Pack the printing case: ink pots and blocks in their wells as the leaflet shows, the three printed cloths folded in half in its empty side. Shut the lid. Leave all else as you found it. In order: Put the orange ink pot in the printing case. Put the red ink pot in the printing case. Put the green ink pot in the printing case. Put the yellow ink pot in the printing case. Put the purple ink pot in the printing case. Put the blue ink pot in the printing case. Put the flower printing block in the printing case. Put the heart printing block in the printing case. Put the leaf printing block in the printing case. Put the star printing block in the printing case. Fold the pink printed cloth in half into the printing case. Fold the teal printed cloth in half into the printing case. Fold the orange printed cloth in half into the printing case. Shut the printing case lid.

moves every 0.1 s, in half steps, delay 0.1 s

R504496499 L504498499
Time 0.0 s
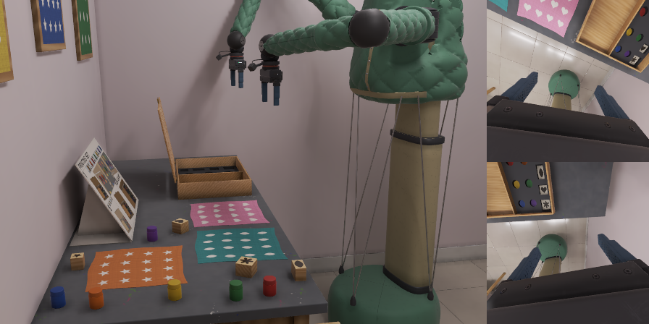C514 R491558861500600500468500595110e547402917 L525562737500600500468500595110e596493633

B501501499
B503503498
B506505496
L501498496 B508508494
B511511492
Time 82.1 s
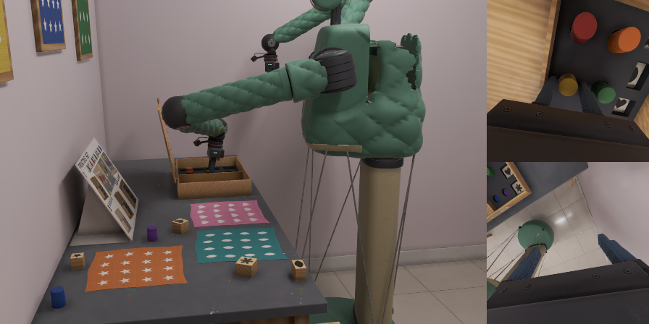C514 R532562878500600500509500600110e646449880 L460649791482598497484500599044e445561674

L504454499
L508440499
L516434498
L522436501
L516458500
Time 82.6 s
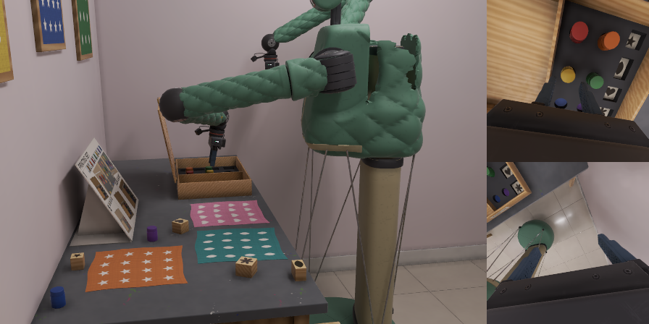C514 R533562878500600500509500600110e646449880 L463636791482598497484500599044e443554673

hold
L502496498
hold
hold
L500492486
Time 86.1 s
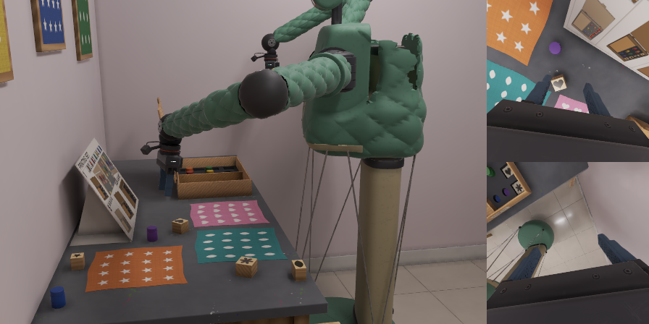C514 R533561878500600500509500600110e645449881 L432623639485599494460499591063e512531546

L482508443
L488504460
L490502468
L496500485
hold
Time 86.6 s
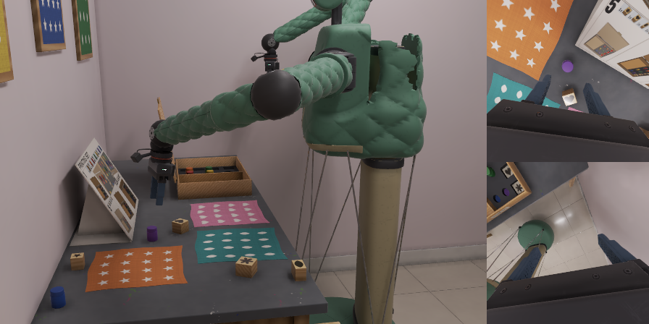C514 R532561878500600500509500600110e645449880 L428625626485599494459499591063e519531543

hold
L502496500
hold
hold
L502498502
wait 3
L502510500
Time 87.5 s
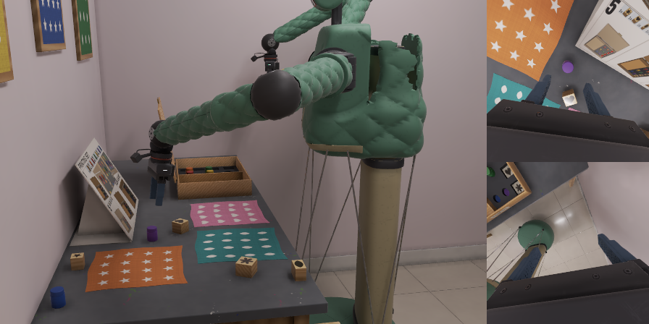C514 R532561878500600500509500600110e645449880 L428625626485599494459500591063e519531543

L498524498
L497540495
L494550497498500502500
L492556497e474510512
L493556495500500502497
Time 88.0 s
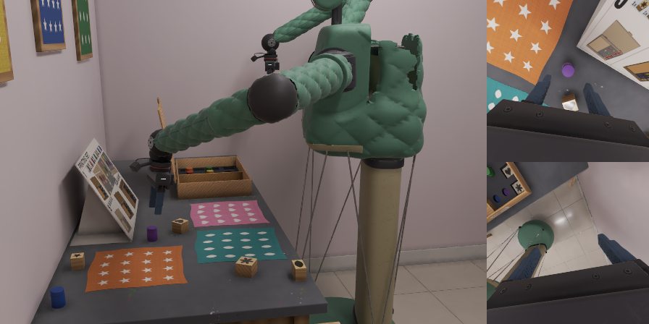C514 R532561878500600500509500600110e645449880 L427634626484599493459500591063e517534544

L495550495
L497544495
L496534497
L496528497
L498520498
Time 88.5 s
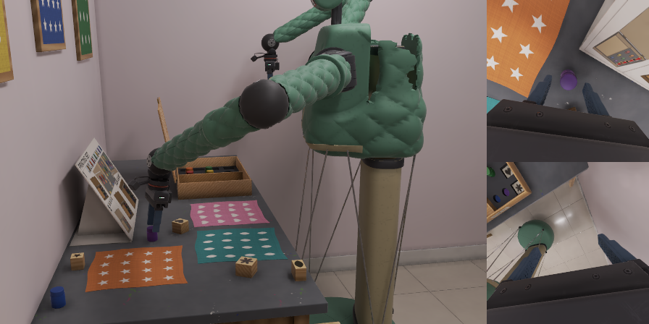C514 R532561878500600500509500600110e645449880 L425647624484598493459500591060e512537547

L500514500
hold
hold
L500498500500500500464
L500498500
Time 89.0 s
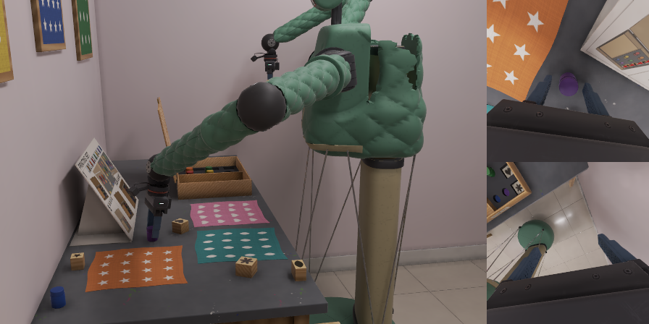C514 R532561878500600500509500600110e645449880 L424651624484598493460500591060e511539548

hold
hold
hold
hold
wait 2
L504482501
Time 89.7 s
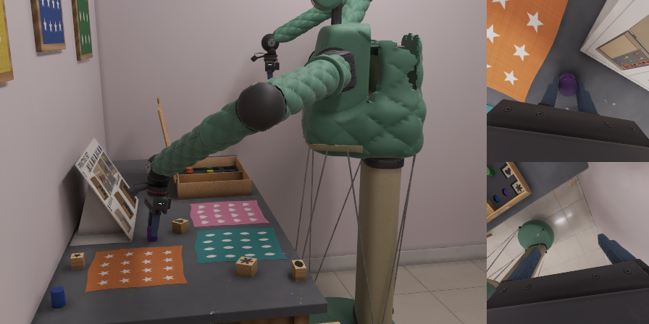C514 R532561878500600500509500600110e645449880 L424651624484598493460500591032e511539548

L506464503
L507446507
L510430514e505478497
L516418529e503472496
L524414546
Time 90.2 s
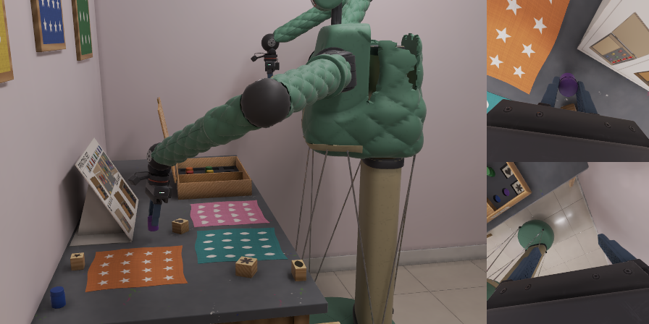C514 R532561878500600500509500600110e645449880 L425641626484598493460500591032e514535546

L535430568500502500500
L541454583500506500500
L545472595500508498500
L544486597500506498500e440500536
L546490600500506500500e436498539
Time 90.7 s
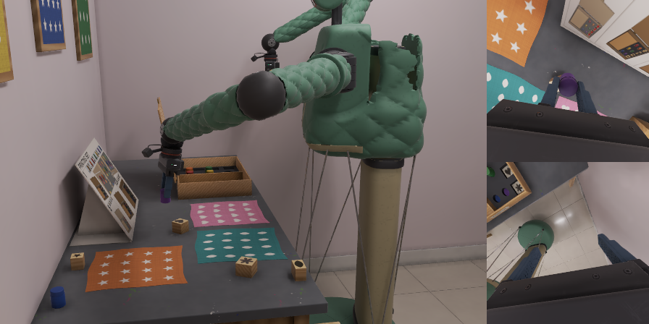C514 R533561878500600500509500600110e645449880 L434625645483598493463500593032e509532548

L546490600500506500500
L545492595500504500500
L544492599502506500500
L542492599e424508564
L540494601500504500500e419508571
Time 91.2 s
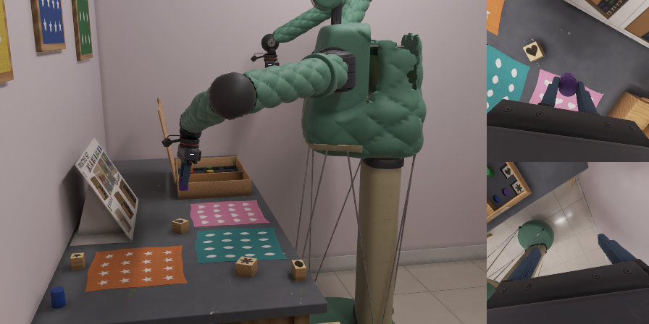C514 R532562878500600500509500600110e645449880 L446623672483598494468500595032e492534560

L538496600500506500500e420512577
L538496602500506498500e421514582
L538498599500506498500e425512588
L536498598502506500500
L536498600
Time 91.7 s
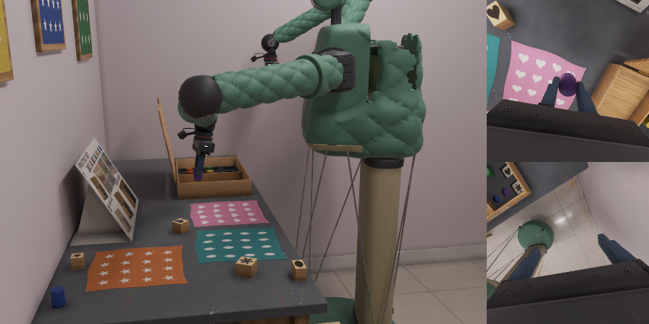C514 R532562878500600500509500600110e645449880 L456622701484598494472501596032e470537582

L534498602500504500500
L532498602500506500500
L532500600500506500500e445514611
L532500600502504500500
L532500602502504500500
